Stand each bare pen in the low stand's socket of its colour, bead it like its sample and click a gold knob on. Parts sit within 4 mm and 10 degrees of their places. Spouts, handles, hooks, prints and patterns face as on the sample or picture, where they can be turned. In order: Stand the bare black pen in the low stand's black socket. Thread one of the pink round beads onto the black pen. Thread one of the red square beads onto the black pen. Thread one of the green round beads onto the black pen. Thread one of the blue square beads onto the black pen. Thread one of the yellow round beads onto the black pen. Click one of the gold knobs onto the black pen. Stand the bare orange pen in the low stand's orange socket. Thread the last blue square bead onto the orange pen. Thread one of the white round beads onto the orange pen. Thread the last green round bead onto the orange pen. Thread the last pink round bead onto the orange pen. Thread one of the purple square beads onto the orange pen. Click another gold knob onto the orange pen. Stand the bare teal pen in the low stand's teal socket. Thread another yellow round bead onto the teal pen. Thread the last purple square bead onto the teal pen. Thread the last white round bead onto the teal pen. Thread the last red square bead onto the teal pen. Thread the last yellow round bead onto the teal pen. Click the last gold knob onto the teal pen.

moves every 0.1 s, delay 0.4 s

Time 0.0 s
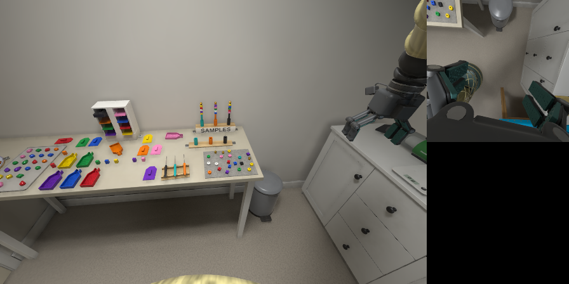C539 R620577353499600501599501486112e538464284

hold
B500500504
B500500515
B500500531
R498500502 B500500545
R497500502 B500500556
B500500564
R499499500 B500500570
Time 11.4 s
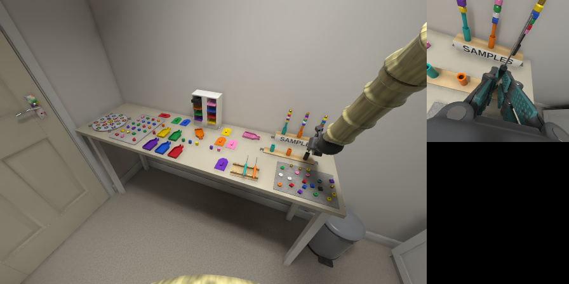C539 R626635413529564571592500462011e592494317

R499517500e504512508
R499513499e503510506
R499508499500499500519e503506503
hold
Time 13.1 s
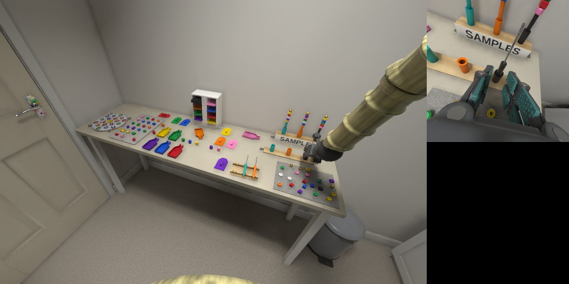C539 R624640407522572566595500469030e598492312

R495502488481500505500
R496503488481501505500
R496504488482501505500
R495506488482502505500
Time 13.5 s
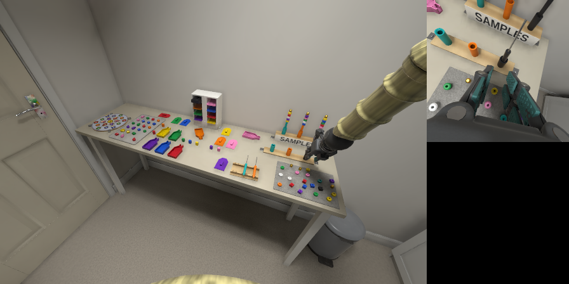C539 R621638399513587547596500474030e594487309

R495513487483502505500
R495520487484502504500
R497523489489501503500
R497520494494500502500
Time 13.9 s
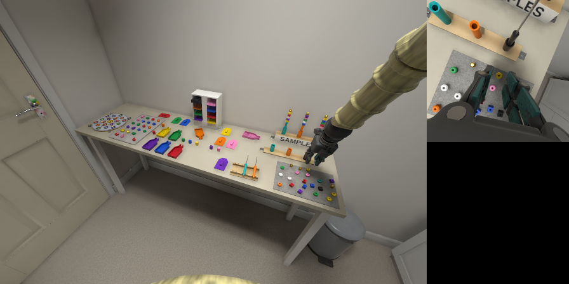C539 R619640394506597522596501473030e589489314

R498512496
R499503499
R500499500
hold
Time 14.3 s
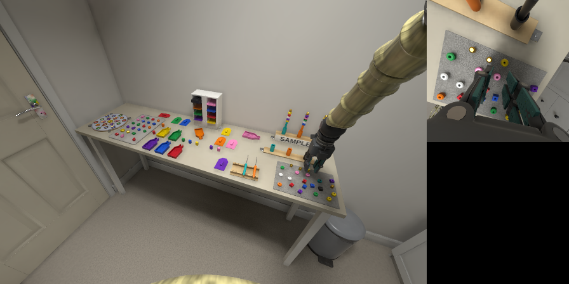C539 R618647389501600503596500470030e588495319

hold
R500500500
R500505499500501500500
R500514499
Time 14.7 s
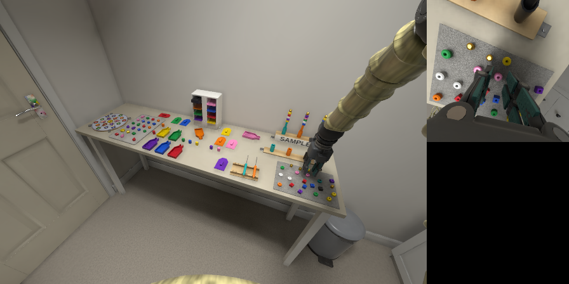C539 R618650388500600501596501471030e588497321

R500517499
R500513499
R499507499
hold
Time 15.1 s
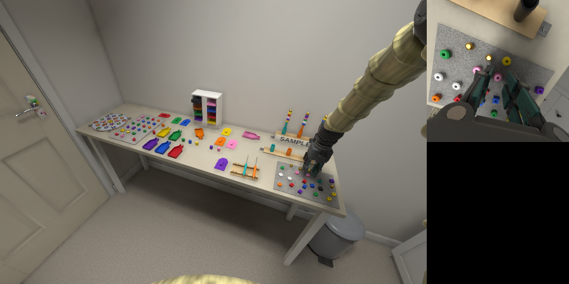C539 R618652388500600501595501470030e589497321

hold
R500500500500500501470
hold
hold
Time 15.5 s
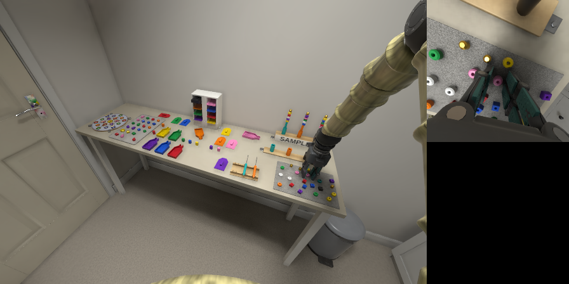C539 R618657388500600501595501470030e589501324

hold
hold
R500499500
hold
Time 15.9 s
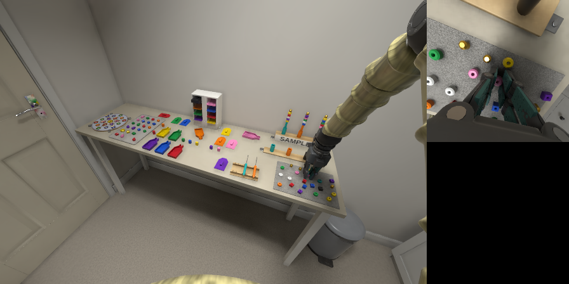C539 R617657388499600501595502470014e590501324

hold
hold
hold
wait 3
R500490499
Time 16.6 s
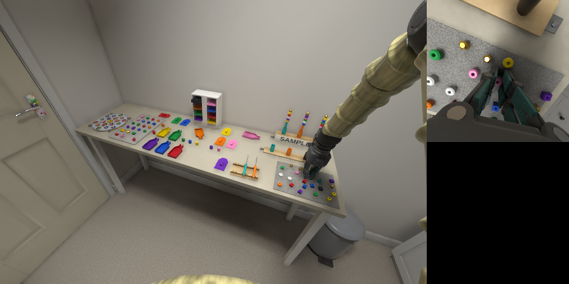C539 R618657388499600501595501470014e590501323

R500478500
R501465504500501499500
R502457509500502499500
R504454516500503500500
R506454521500503500500
R508455523500503500500
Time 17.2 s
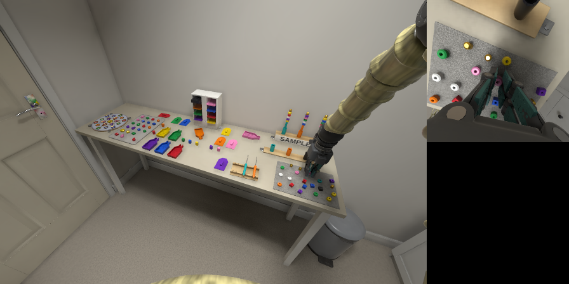C539 R618648388499600502595501469014e588496320

R507455523500503500500
R507456525500503500500
R509459528500502500500
R512471534
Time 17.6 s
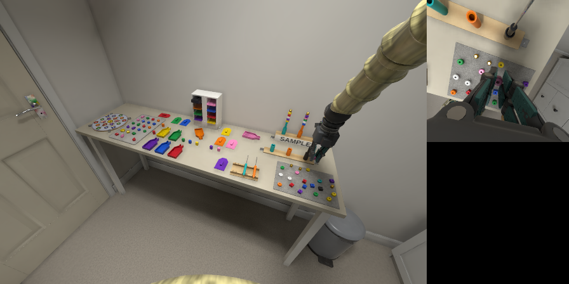C539 R620628396499600502594501465014e585489315

R513485537500501500500
R513497531
R511502521
R506502509
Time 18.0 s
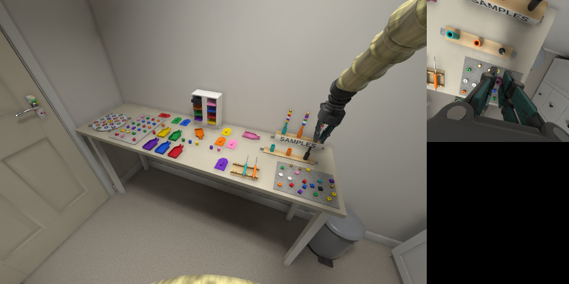C538 R625611409499600502593501462014e584489315

hold
hold
hold
hold
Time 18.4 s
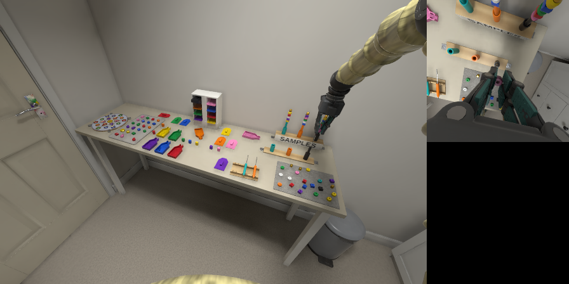C539 R629610418499600501592501462014e587496320

R499501500
R498503499
R497504498
R497505498
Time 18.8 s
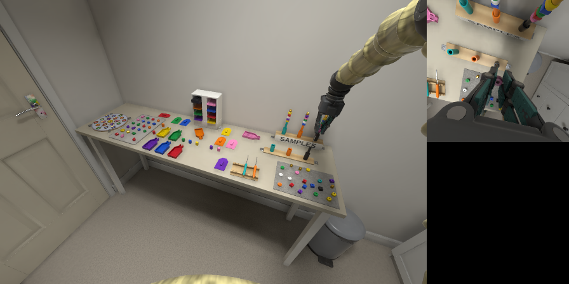C539 R629611418499600502592501462014e587496320

R498505498
R498505498
R498505498499500500500
R498505498
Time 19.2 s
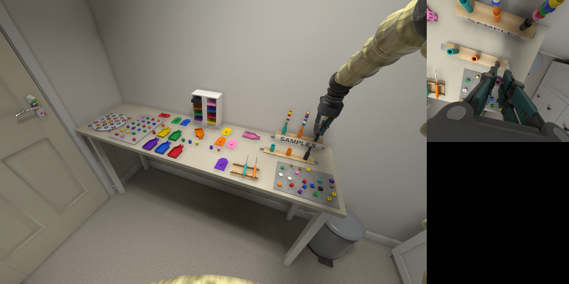C539 R628612418500600502592501462014e586496321

R498505499
R499505499
R499504500
R500502500
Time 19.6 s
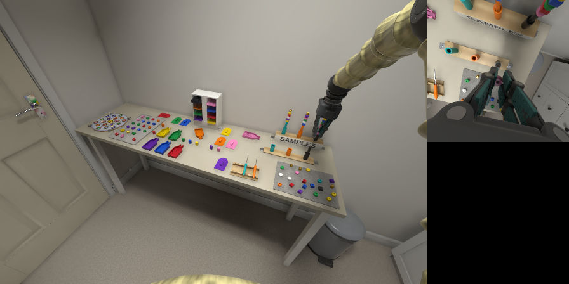C539 R628614417500600501592501462014e586496321

hold
hold
hold
R500508500
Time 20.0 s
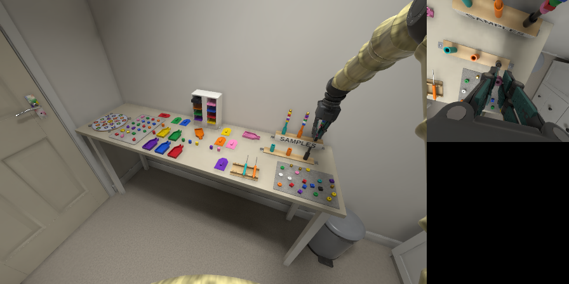C539 R627616417499600501592501462014e586497322

R501517500
R501526500
R500529500
R499528499
R499521500
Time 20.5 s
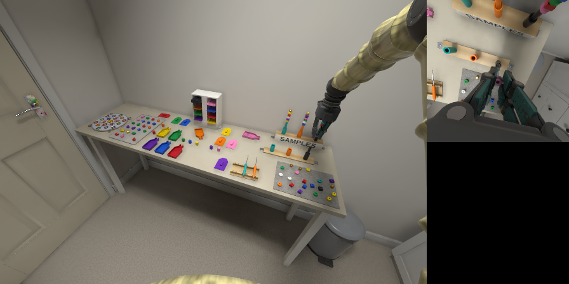C539 R628619417500600501592501462014e587499323

R499514500
R499506500501500500514
R499502499
R500500499500500500500
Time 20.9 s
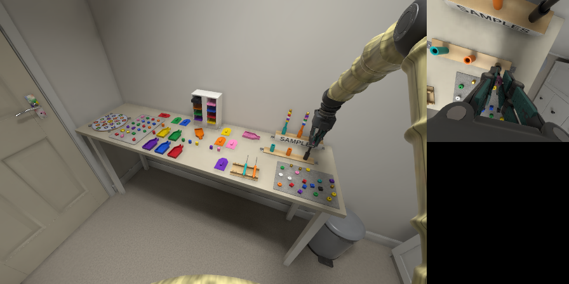C539 R628631417499600501592501462014e588505327

hold
hold
hold
R499499500
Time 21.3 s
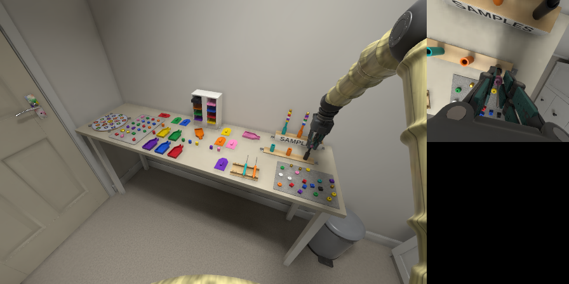C539 R628634417499600501592501462028e589505327

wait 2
R496499490
R491499477
R485499464500502500500
R480502455500505500500
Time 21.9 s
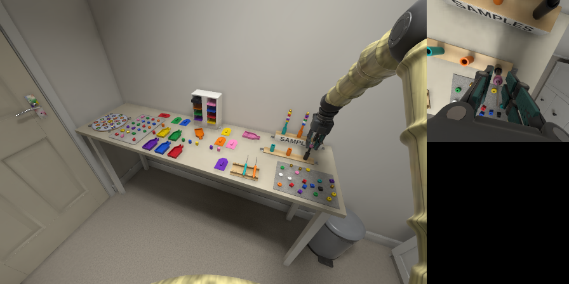C539 R628634417499600501592501462028e589505327

R478509451500510500500
R479516452500515500500
R481524457499515500500
R483529464499513500494
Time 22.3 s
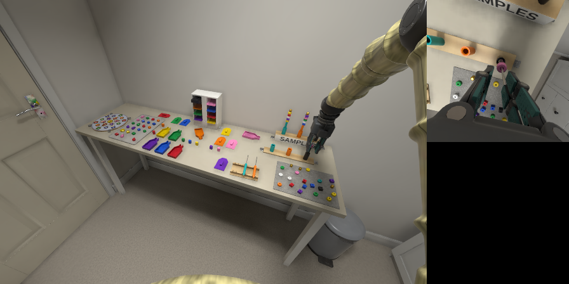C539 R623634406499600502591501460028e585496321

R488528476499509500500
R494522487
R498512495
R499504499500500501500
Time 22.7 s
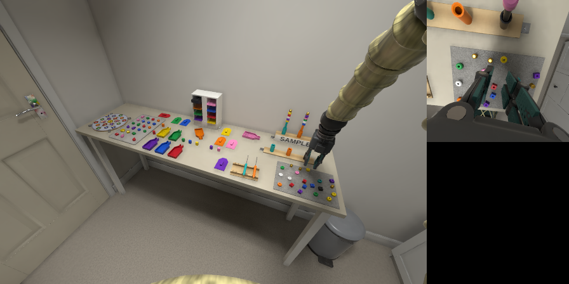C539 R614642386500600502582501442028e579491319

hold
hold
R499509501500501499500
R500517500
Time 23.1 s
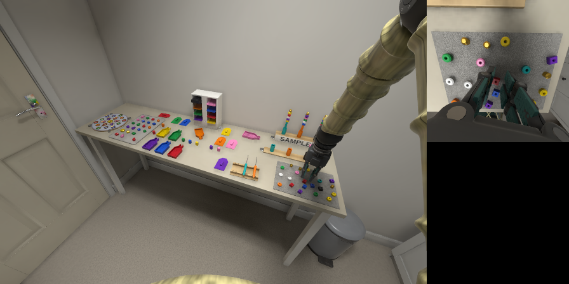C539 R612650381500600501578501438022e580494320

R500516500
R500510500
hold
hold
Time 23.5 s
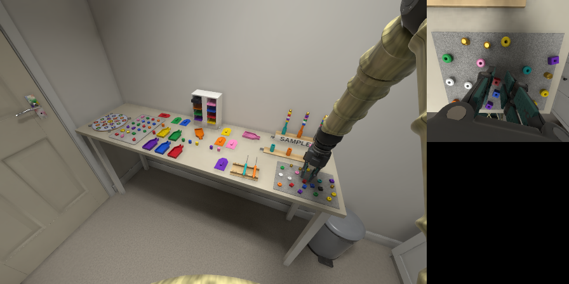C538 R612653381500600501578501437022e580496323

R500499500500500500478
R500500499
hold
hold
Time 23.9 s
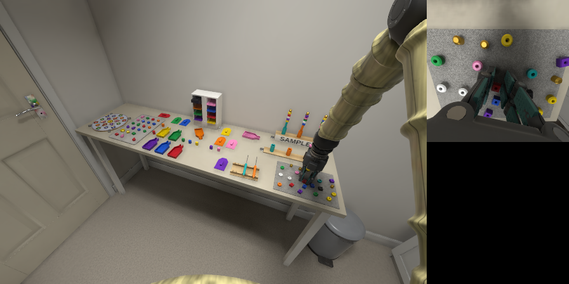C539 R612657381500600501578501437022e581498324

hold
hold
R500490500
R501478502500498500500e493487491
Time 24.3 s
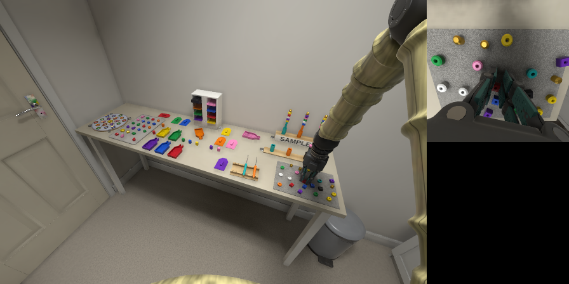C539 R612657381500600501578501437016e581498324

R503465507500496500500
R505457514500494500500
R509456524499492500500
R513460531499492500500
R515462534500491500500
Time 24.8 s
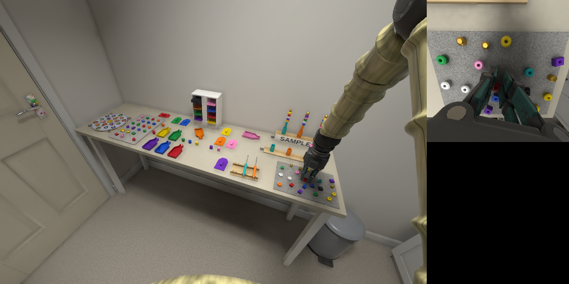C539 R612650382500600501579501439016e579493320

R515462534500491500500
R515462533500492500500
R515464536501492500500
R516474539501493500500
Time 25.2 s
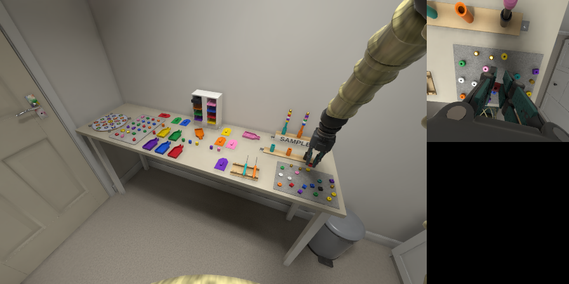C539 R617632393500600501585501448016e580489316

R517484539500496500500
R513495532500498500500
R509502523
R504504511
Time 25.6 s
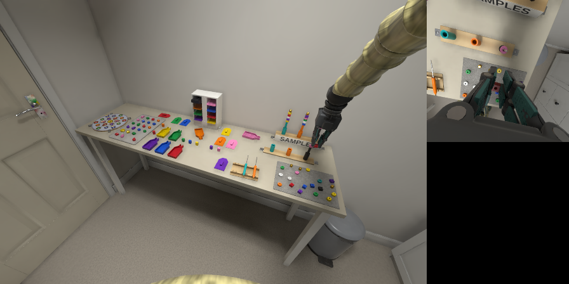C539 R624616408500600501591501459016e584492318

R501504503
R499505500
R499506499
hold
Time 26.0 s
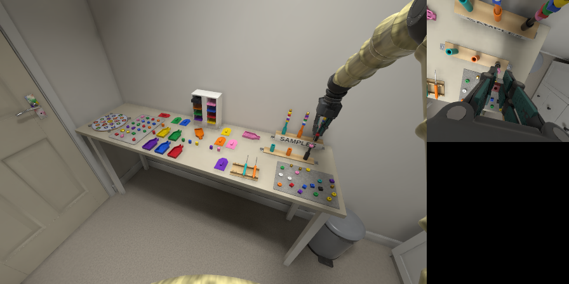C539 R629614420499600501592501462016e587499323

R500501500
hold
hold
hold
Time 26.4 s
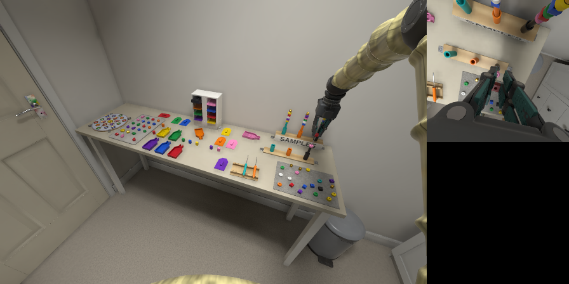C539 R629616420500600501592501462016e587500324

hold
R500510500
R500521500
R500529500
R500529500
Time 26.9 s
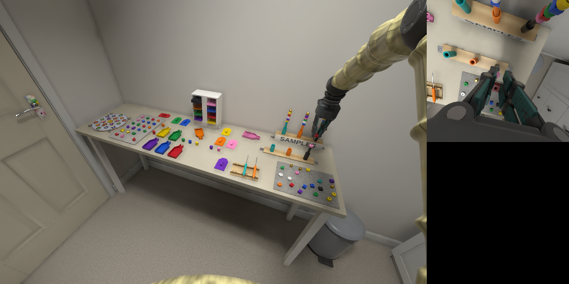C539 R629616420500600501592501462016e587500324

R499520499
R499510499501500500512
hold
hold
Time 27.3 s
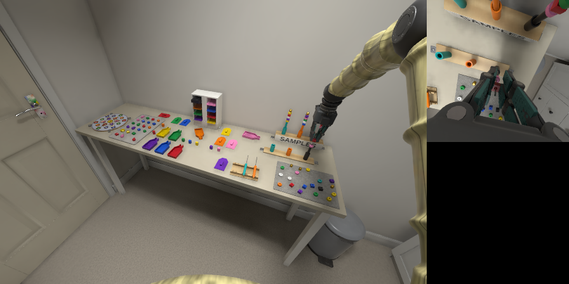C539 R629627420500600501592501462016e588505327

hold
hold
hold
R496498491
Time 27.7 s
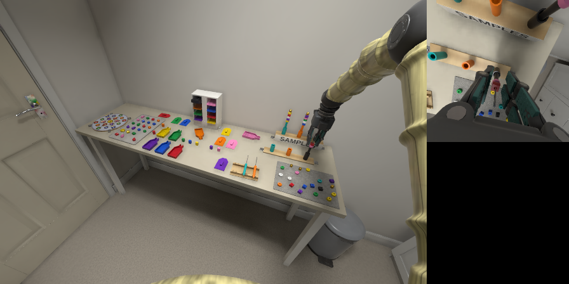C539 R629630420500600502592501462028e589506328

R491497480
R486495468
R480494459
R472495459499500500500
R464497464
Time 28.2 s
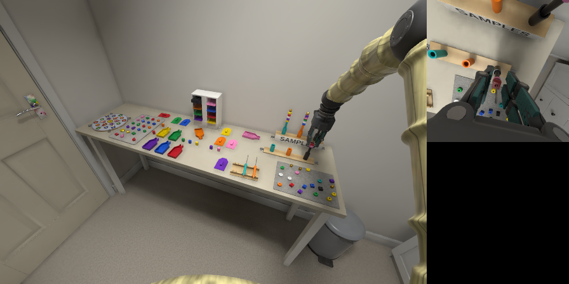C539 R628630416499600502592501462028e588503325

R457501474
R452506486
R454517500
R460527511
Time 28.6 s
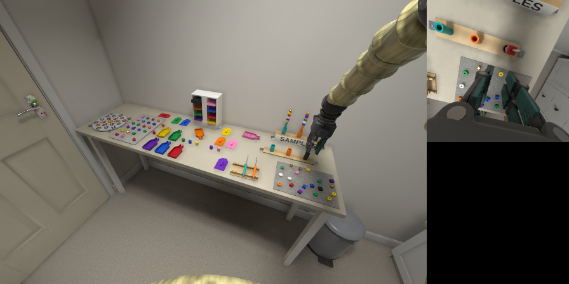C539 R616628400500600502592501462028e581490317

R471537513
R480541508
R488534503e494520518
R493523501
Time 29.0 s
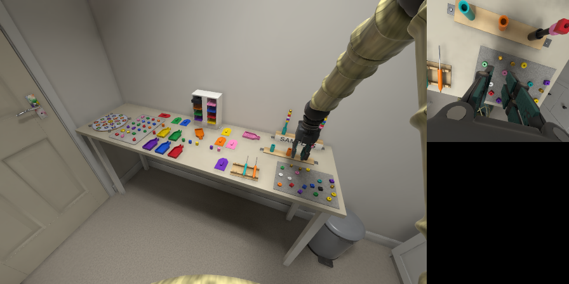C539 R597635399500600501592501462028e570490320

R496510500
R499503499
hold
hold
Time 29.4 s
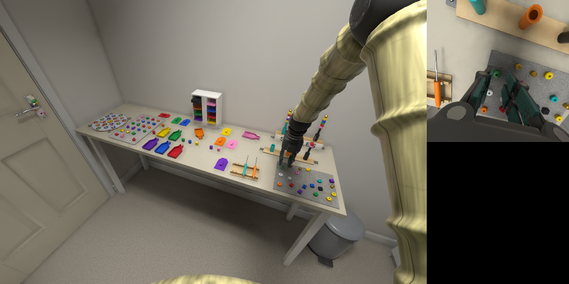C539 R591649401500600501592501462028e567498327

hold
hold
R500508500
R500516500
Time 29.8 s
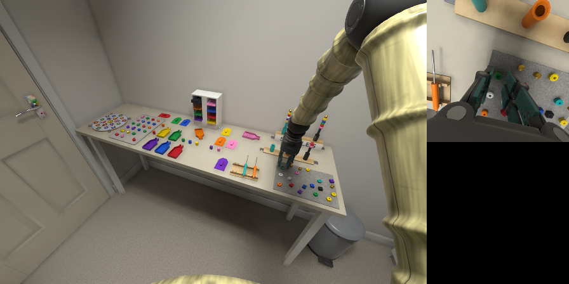C539 R591650401499600501592501462028e567500328

R500516500
R500510500
R499504499
hold
hold
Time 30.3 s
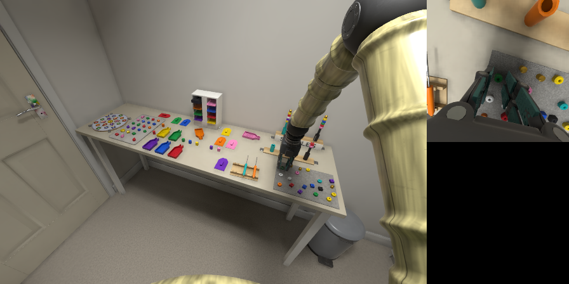C539 R591655401499600501592501462028e568503330

R500500500500500500472
hold
R500499500
hold
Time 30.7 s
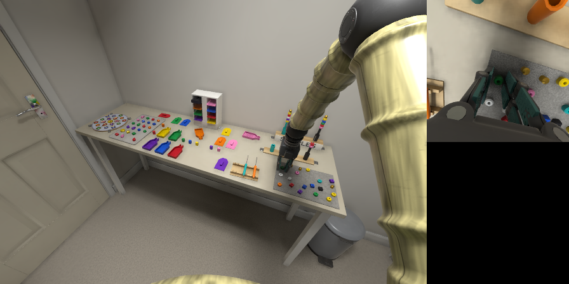C539 R590657401499600501592501462028e568504331

hold
hold
R500490500
R501478500
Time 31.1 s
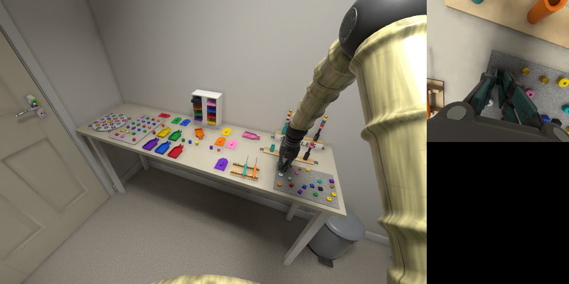C539 R590657401499600501592501462014e568504331

R507465502
R514459504
R523457507500500500500
R530460509
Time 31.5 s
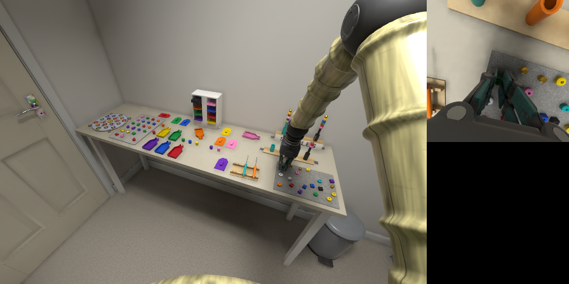C539 R591652401499600501592501462014e568501328

R533461510
R534461511
R534462511
R534464512
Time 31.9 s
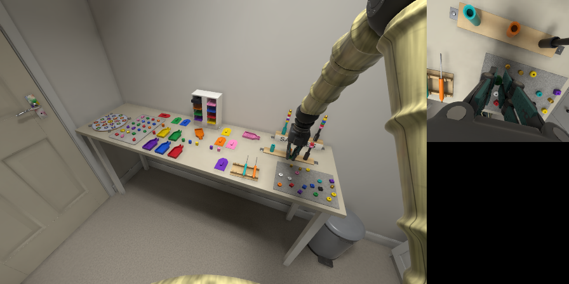C539 R600634403499600501592501462014e572493322

R536473517
R535483522
R527495521
R517502515
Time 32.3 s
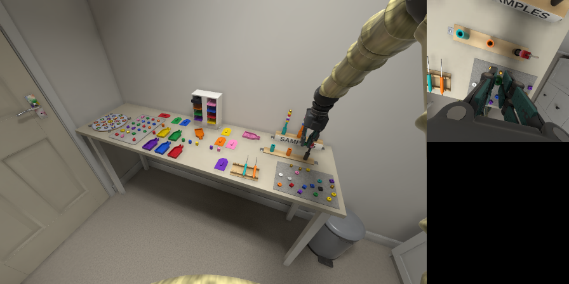C539 R615618408499600501592501462014e579490317

R508504507
R502504502
R499505500
R499506500
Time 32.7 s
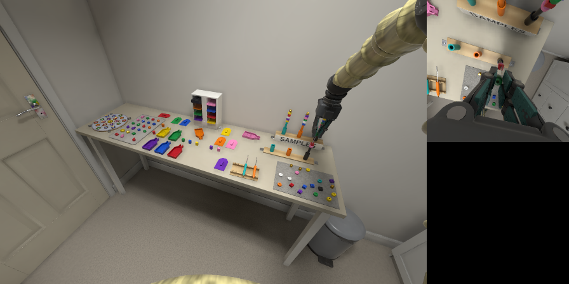C539 R627614416499600501592501462014e585496320

hold
hold
hold
hold
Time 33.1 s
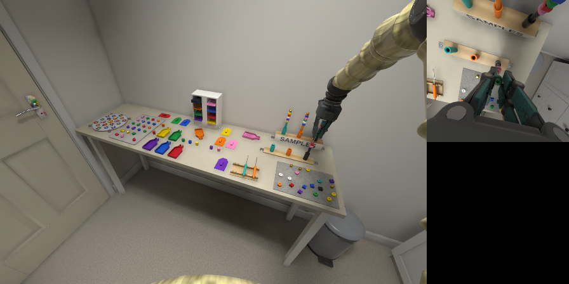C539 R628616417500600501592501462014e586497322

R500509500
R500518500
R500522500
R499521500
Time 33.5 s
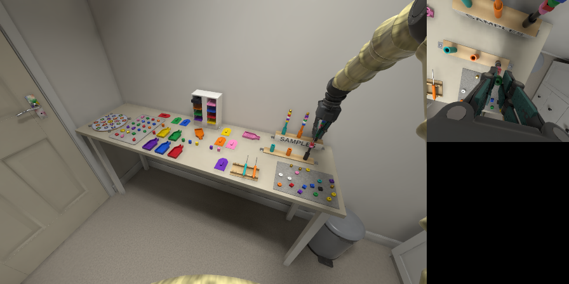C539 R628616417500600501592501462014e586497322

R499515499
R499507500500500500514
R500502500
hold
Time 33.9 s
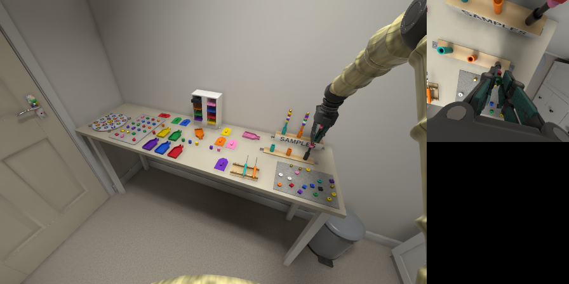C539 R628625417499600501592501462014e587501325

hold
hold
R499499500
hold
